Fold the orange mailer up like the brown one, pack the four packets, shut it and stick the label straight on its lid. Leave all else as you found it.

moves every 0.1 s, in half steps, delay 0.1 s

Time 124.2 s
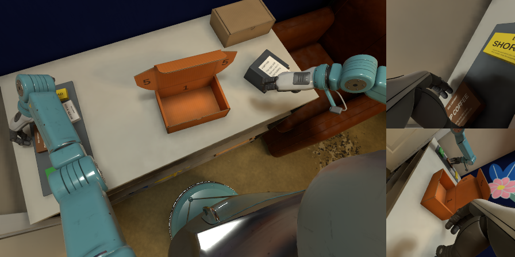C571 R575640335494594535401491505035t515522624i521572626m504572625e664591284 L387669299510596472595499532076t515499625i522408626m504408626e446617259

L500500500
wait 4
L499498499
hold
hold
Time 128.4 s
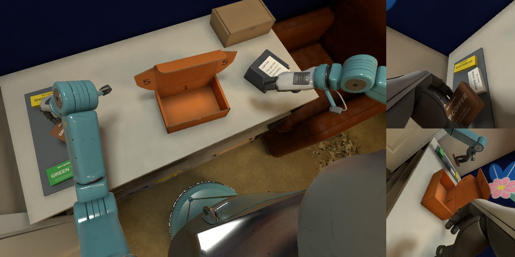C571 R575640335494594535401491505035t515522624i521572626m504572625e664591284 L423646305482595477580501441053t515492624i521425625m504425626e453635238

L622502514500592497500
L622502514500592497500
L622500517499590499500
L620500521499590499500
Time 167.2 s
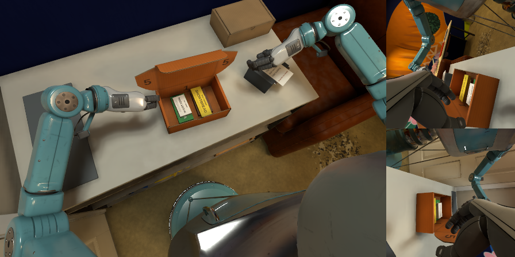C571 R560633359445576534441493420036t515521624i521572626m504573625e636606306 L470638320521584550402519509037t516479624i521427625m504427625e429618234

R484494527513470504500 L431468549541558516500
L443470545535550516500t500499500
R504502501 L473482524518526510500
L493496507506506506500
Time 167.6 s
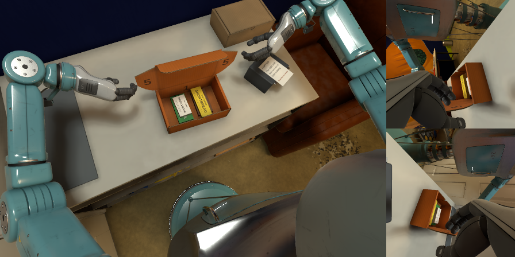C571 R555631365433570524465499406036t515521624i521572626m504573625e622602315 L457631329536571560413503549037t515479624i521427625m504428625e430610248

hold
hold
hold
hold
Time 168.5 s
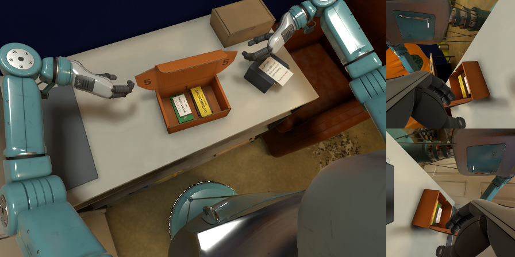C571 R556631366433570525465499406036t515521624i521572626m504573625e622602315 L456631330536571561414500551036t515479624i521427625m504428625e430609249

R480500491501500499500t500502500i500497500m500498500 L520500506t500498500i500502500m500502500
R459500484t500505500i500494500m500495500 L541500513501500501500t500495500i500505500m500505500
R451500482501500501500i500494500m500495500 L552500516m500505500
R452500480t500504500i500495500m500495500 L551500514503500500500t500495500i500505500m500505500
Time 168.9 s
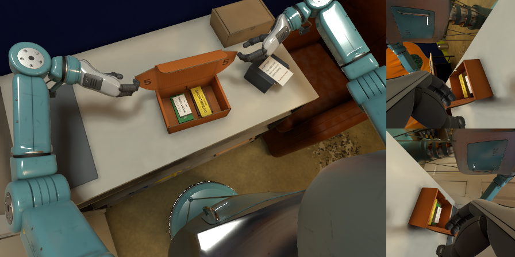C571 R549631363433570526464500407028t515525624i521568626m504569625e620604315 L463631332535571561414499551029t515475624i521431625m504432625e432610251

R452500480503500500500t500499500i500498500m500499500 L551500517t500498500i500501500m500501500
R453500482t501506499i500494499m500497499 L547500516503500500500t500494498i500504499m500502499
R472500489t501515496i500490497m500495498 L530498510t500499500i500501500m500501500
R490500496t502520494i499487495m500493497 Lt500496499i500503499m500502499
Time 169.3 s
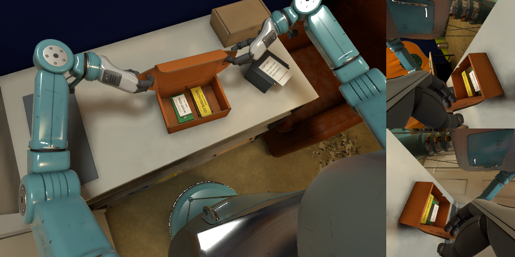C571 R540631359433570526465502407017t516531623i521561625m504565625e618606314 L472631335535570562414498551021t515470624i521435625m504434625e435612253

Rt501513496i499492497m500495498 Lt500493498i500504499m500503499
Rt499490503i500509502m500501501 Lt500501500i500499500m500500501
Rt499486504i501513503 Lt500498500i500501500m500500501
Rt499486504i501512504m500502502 Lt500505502i500498501m500498501
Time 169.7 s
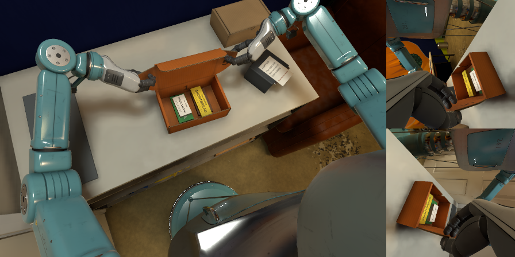C571 R540631359433570526465502406018t515531624i521562624m504565625e617605314 L472631336535570563414498551018t515469623i521436625m504435625e435612253

Rt500495501i500504501m500501500 Lt500503501i500499501
R500500500t500501500i500499500 L500500497
Rt500503499
hold
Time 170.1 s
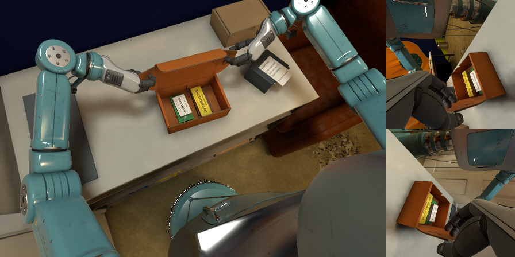C571 R540631359433570526465502407025t515526625i521566625m504566625e617606314 L472631335535570563414498551022t515471624i521435625m504434625e435612253

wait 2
Rt500504500i500495500m500496500 Lt500495500i500505500m500505500
hold
Rt500504500i500495500m500496500 Lt500495500i500506500m500505500
Rt500504500i500495500m500501500 Lt500501500i500506500m500501500
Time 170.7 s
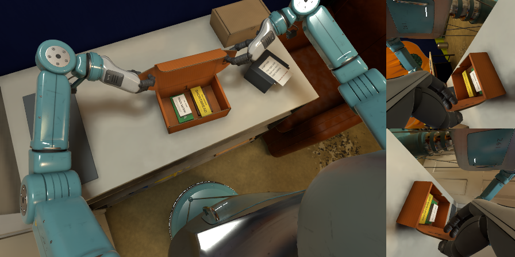C571 R540631359433570526465502407016t515531624i521561625m504563625e618606314 L472631335535570563414498551014t515468624i521440626m504438626e435612253

Rt500499500i500495500 Li500506500m500500499
Ri500495500 Li500506500
Ri500494500 Li500506500
Ri500494500 Lt501488497i500507497m500505499
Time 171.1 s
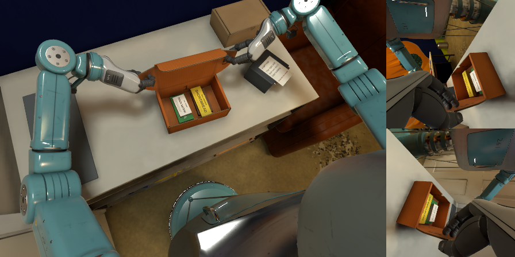C571 R540631359433570526464502407014t515530624i521555626m504564625e618606314 L472631335535570563414498551013t515470624i521446626m504438625e435612253

Rt500506499i500496499m500498500 Lt502476492i499514493m500509497
Rt502519494i499490495m500494498 Lt504468486i498518489m500513495
Rt503530488i498484491m500490496 Lt503474488
Rt503528488i498482490m501491496 L500498503500500500500i498518491m501511495
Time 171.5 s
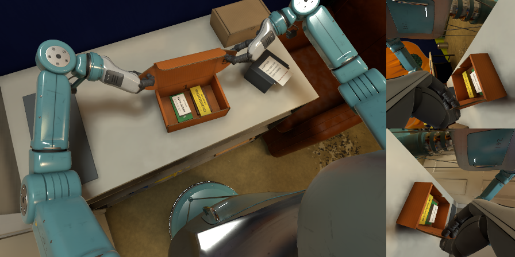C571 R540631359433570526465501406004t515537623i521551625m504561624e618606314 L472631335536570562414498551001t515462622i522450624m504441625e435612253

Ri497481490m501491496
Ri495483491m501490496
Rt504525489i497482491 Lt504476489
Ri498481490
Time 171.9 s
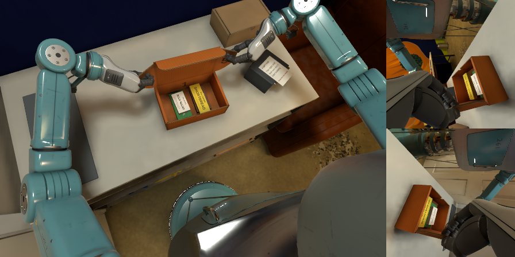C571 R540631359433570526465501406000t514539623i521550624m505558623e617605315 L472631335536570562414498551000t514461622i520450624m505443624e435612253

hold
hold
R500500483500520500500e538512482 L511502486500480500500
R497500466500540500500t506525488m499494497e567522462 L523502472499462501500
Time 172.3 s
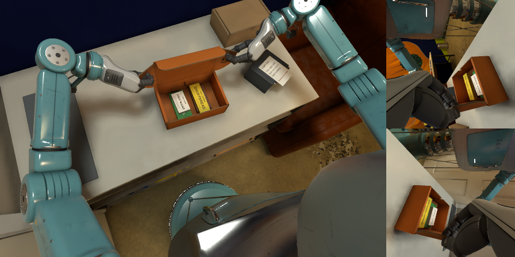C571 R540631359435570529460501408000t514539623i520550624m505557623e620606313 L472631335533570564412498547000t514461623i520450624m505444624e435613251

R494498458499548499500 L530500468496454501500
R489498463497546497500 L531498477494452500500
R483500469493546496500 L533502487493454499500m500506497
R477500472493546496500 L535502490493454499500
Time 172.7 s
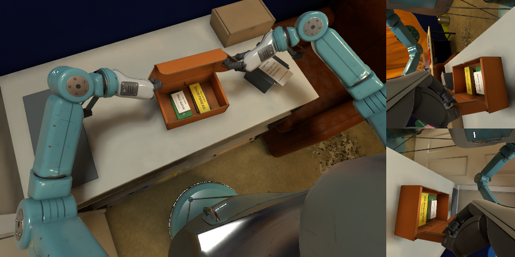C571 R539631352448572546434501425000t514539623i520550624m504556623e630609307 L477631330512572568402498518000t515461622i520450624m505446623e432617241

R475502469499542499500t506525488i499480489m501497499 L538502490497458500500
R476506467506538503500 L540506489504462501500i499519490m500503499
R477512463516530507500 L540514486517470503500
R483518460525522511500 L538520479527478507500
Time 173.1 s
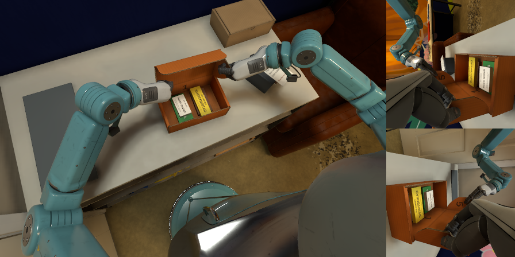C571 R535632346465570563414502449000t516539622i521551625m505554622e634613302 L485632328489570571401498486000t517461622i521449625m505448622e436623235

R493528459531512511500t503524489m500498499 L531530472533488510500
R503534463534506511500 L523536466533494513500
R509538466534502509500 L517542466531498514500t501476489i498520489m499500500
R510540467533500507500 L514544466528500514500
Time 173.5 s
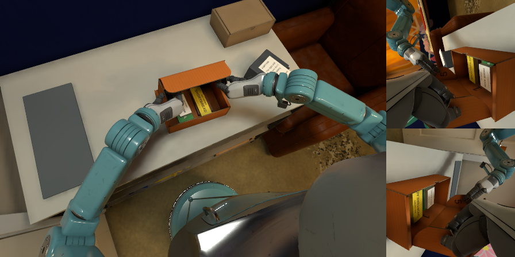C571 R535637339464552577410504456000t517539622i521551625m505552621e638619293 L489636323479552583402495479000t517461622i521449625m505449622e439630224

R510544470531500506500 L511548469528500514500
R510546473533502507500 L510550473528500514500
R510550479537502509500 L507554476531500514500t500478490i499522488
R509550483537502509500 L506554480534500514500
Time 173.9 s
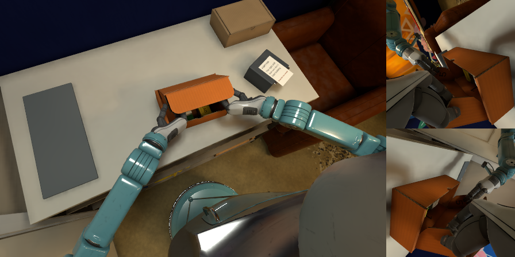C571 R537644333462530587410508458000t517540622i520552625m505552621e642626278 L491643317475530592403492477000t517460622i520448625m504448622e444634208

R504534490524500504500 L501540487523500511500
R501516496510500501500 L500522494
Rt501523489m500498499 L500512500
hold
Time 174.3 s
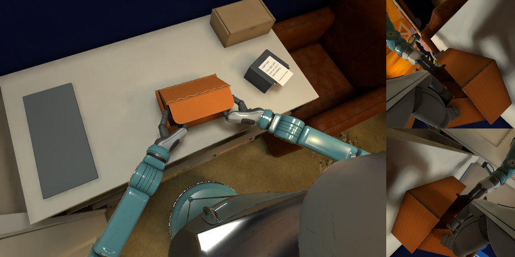C571 R538648331461515591409510459000t517540622i520552625m505552621e642631267 L491648315474515595404490475000t516460622i520448625m504448622e450636199

Rt501518493i499483492m500499500
Rt500506498i500494498
Rt500499500i500501500m500501500
Rt500499500i500501500m500502500
Rt500499500i500502500m500503500 Lt500478490m500500501
Rt500499499m500503500
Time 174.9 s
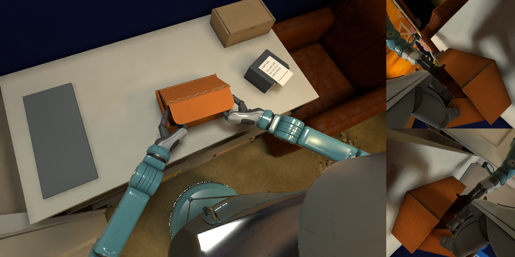C571 R537648331461515591409510459002t517537623i521554625m505553621e642631266 L491648315474515595404490475000t516460622i520448625m504448622e450636199

Rt500495500i500507500m500507501
Rt499487501i500515500m500514503
Rt499479501i500520500m500520503
Rt499473500i500521500m500521503
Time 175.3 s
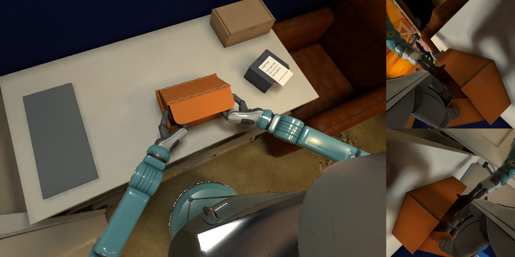C571 R538649331461516591409510459015t516530623i521560625m505561622e642631266 L491648315474515595404490475000t516460622i520448625m504447623e450636199

Rt499479500i500519500m500521501 Lt500478490m501501499
Rt499489500i500514500
Rt500498500m500507500
hold
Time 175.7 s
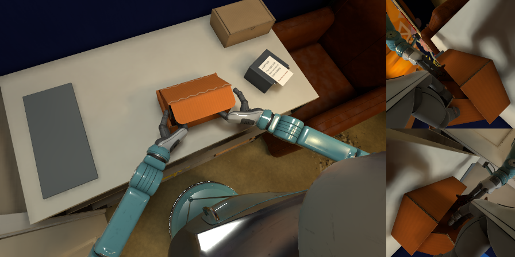C571 R537649331461516591409510459067t515505624i521586626m505587625e642631267 L491648315474515595404490475000t516460622i520448625m505447623e450636199

hold
hold
R501500496
R513496473
R526492452
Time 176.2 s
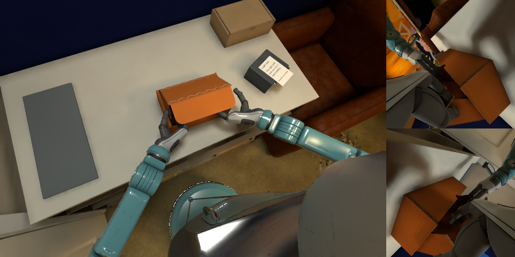C571 R538649331461516591409510459068t515506624i521588626m505588625e642631266 L491648315474515595404490475000t515460622i520448625m505447623e450636199

R541494462493502501500
R555500490484504504500 Lt499479490i499523487
R568506523477504508500
R576506543472506508500
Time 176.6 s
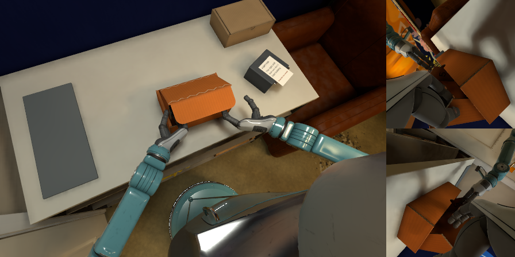C571 R550649326462524590408504460068t515506624i521588626m505588625e652624261 L491648315474515595404490476000t515460622i520448625m505447623e450636199

R564488547462516507500
R541464541453526504500
R510440530446534500500e490498541
R490424524441542494500e465512572
